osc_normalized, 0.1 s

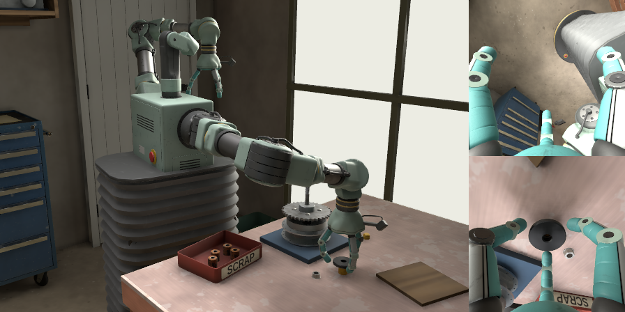R 264 -560 38, 0 0 -100, -99 -15 0, 65, tips 0 -41 147, 35 20 147, -35 20 146. L 291 248 398, 0 0 -100, 0 -100 0, 142, tips 0 82 147, 71 -41 147, -71 -41 147. Base. Camera -576 -1396 636, 50 83 -26, 86 -51 0

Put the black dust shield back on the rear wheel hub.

[0.000, 0.000, 0.000, 0.000, 0.000, 0.000, 0.15, 0.000, 0.023, -0.001, -0.024, -0.013, 0.000, 0.017, -0.013, -0.001, 0.000, 0.000, 0.000, 0.000, 0.000, 0.000, -1.00, 0.000, 0.000, 0.000, 0.000, 0.000, 0.000, 0.000, 0.000, 0.000, 0.000, 0.000, 0.000]
